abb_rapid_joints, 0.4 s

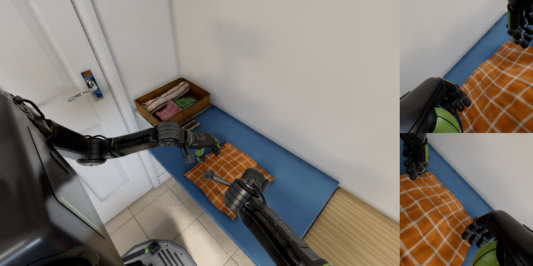R joints 67 43 -101 113 19 -57 79, 471 -110 58, 10 3 -99, 96 26 10, 44, tips 15 17 125, 21 76 126, 4 76 125, -13 77 121, -28 78 109. L joints 18 20 -38 111 7 -70 30, 476 77 56, 14 -4 -99, -95 26 -14, 45, tips 15 -17 125, 21 -76 125, 4 -76 125, -13 -77 122, -28 -79 109. Torso joints 476. Base. Camera 162 -265 669, 44 54 -72, 75 -66 -4
T_ROB_R: MoveAbsJ [67.3,43.2,-100.7,112.6,19.2,-56.9,79.4], vmax, fine, tool0;
T_ROB_R: g_MoveTo 44.3;
T_ROB_R: Set_thumb [15.0,16.9,124.6];
T_ROB_R: Set_index [21.1,76.2,125.5];
T_ROB_R: Set_middle [4.0,76.0,125.2];
T_ROB_R: Set_ring [-12.5,77.1,121.4];
T_ROB_R: Set_little [-27.5,78.4,109.0];
T_ROB_L: MoveAbsJ [17.5,20.3,-38.0,110.7,6.5,-70.3,29.6], vmax, fine, tool0;
T_ROB_L: g_MoveTo 44.5;
T_ROB_L: Set_thumb [14.8,-16.7,124.6];
T_ROB_L: Set_index [20.7,-76.4,125.2];
T_ROB_L: Set_middle [3.7,-76.0,125.4];
T_ROB_L: Set_ring [-12.6,-76.9,122.0];
T_ROB_L: Set_little [-27.6,-78.9,109.3];
Set_torso [475.9];
Set_base [0.0,0.0,0.0];

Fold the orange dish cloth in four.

T_ROB_R: MoveAbsJ [69.5,37.4,-100.9,103.7,28.7,-58.8,79.2], vmax, fine, tool0;
T_ROB_R: g_MoveTo 44.5;
T_ROB_R: Set_thumb [15.4,16.4,124.5];
T_ROB_R: Set_middle [4.1,75.4,126.0];
T_ROB_R: Set_little [-27.5,78.5,109.0];
T_ROB_L: MoveAbsJ [24.2,15.7,-37.9,100.2,9.8,-75.2,28.4], vmax, fine, tool0;
T_ROB_L: g_MoveTo 44.3;
T_ROB_L: Set_thumb [14.6,-16.6,124.6];
T_ROB_L: Set_index [20.7,-76.5,125.1];
T_ROB_L: Set_middle [3.8,-76.0,125.4];
T_ROB_L: Set_ring [-12.6,-77.1,122.0];
T_ROB_L: Set_little [-27.7,-79.1,109.3];
